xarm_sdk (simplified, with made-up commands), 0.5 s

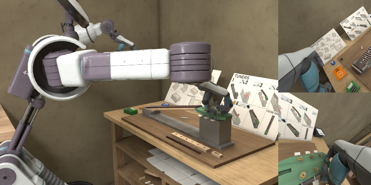R 725 -249 168, 5 -6 -100, 81 -58 7, 4, tips 24 41 133, 27 76 135, 9 55 89. L 563 518 350, 0 0 -100, -100 0 0, 42, tips 22 -16 147, 21 -101 148, 9 -55 93. Base. Camera -19 -1274 566, 33 92 -23, 94 -35 -4
right.set_servo_cartesian([725.2, -248.9, 167.8, 175.8, 1.2, 54.1])
right.set_gripper_position(28)
right.move_thumb(24.3, 40.9, 133.1)
right.move_index(26.9, 75.5, 135.4)
right.move_middle(8.8, 54.8, 88.6)
left.set_servo_cartesian([562.6, 518.0, 350.1, -179.8, -0.3, -89.9])
left.set_gripper_position(297)
left.move_thumb(21.8, -15.6, 146.8)
left.move_index(21.5, -100.6, 148.4)
left.move_middle(8.9, -54.6, 92.8)
base.move(0.0, 0.0, 0.0)

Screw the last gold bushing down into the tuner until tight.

right.set_servo_cartesian([727.4, -250.2, 169.0, 176.2, 0.2, 104.7])
right.set_gripper_position(27)
right.move_thumb(24.3, 41.2, 133.0)
right.move_index(26.8, 75.6, 135.0)
right.move_middle(8.8, 54.1, 91.8)
left.set_servo_cartesian([561.6, 517.1, 351.5, -179.7, -0.2, -89.9])
left.move_thumb(20.9, -16.4, 146.6)
left.move_index(21.4, -100.5, 148.4)
left.move_middle(8.9, -54.6, 92.3)
